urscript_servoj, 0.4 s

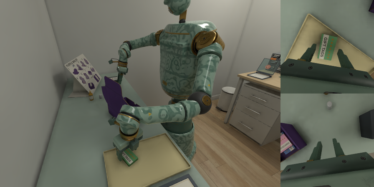R joints 78 42 -85 119 93 -105 111, 450 -159 936, 26 -1 -97, -2 -100 0, 35. L joints 44 36 -23 68 88 -113 -27, 539 383 834, 5 -16 -99, -93 -37 1, 69. Torso joints 342. Base. Camera 616 762 1314, -30 -83 -46, -94 35 -1
servoj([1.3695, 0.7413, -1.4894, 2.0851, 1.6189, -1.8338, 1.9381]) # right
rq_move(174) # right
servoj([0.7628, 0.6331, -0.4000, 1.1878, 1.5420, -1.9730, -0.4642]) # left
rq_move(96) # left
set_torso([0.342])
set_base([0.000, 0.000, 0.0000])

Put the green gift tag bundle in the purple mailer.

servoj([0.7497, 0.6198, -0.4009, 1.1614, 1.5024, -1.9236, -0.5053]) # left
set_base([0.000, 0.000, -0.0003])
